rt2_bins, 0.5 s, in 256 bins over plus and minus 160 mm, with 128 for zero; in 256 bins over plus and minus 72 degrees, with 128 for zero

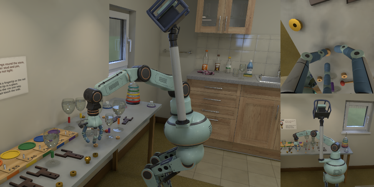R 282 605 41, -1 0 -100, 74 -67 0, 37, tips 0 -8 147, 25 14 147, -37 22 147. Base. Camera -361 1622 611, 34 -91 -24, -93 -36 4

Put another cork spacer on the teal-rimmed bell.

0 129 128 111 128 128 128 188 128 128 128 128 128 128 128 128 128 128 128 128
